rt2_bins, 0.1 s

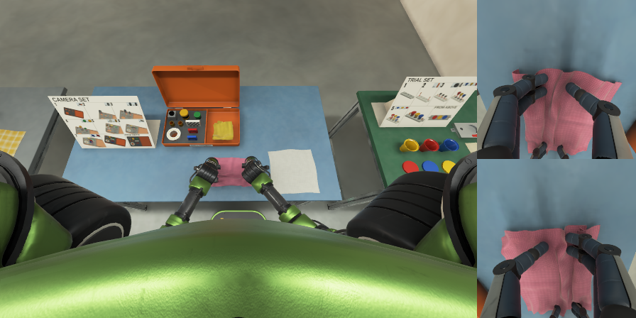R 368 -62 16, -2 0 -100, -100 2 2, 26, tips 0 -21 144, 12 22 146, -12 22 146. L 364 127 17, -1 -1 -100, 100 -1 -1, 27, tips 0 23 145, 12 -21 146, -12 -22 146. Base. Head 0 69. Camera 86 0 953, 36 0 -93, 0 -100 0

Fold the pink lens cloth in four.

0 128 128 128 128 128 128 238 128 130 127 128 126 128 128 126 128 128 128 128 129 129 128 222 128 124 127 128 131 127 128 131 127 128 128 128 128 128
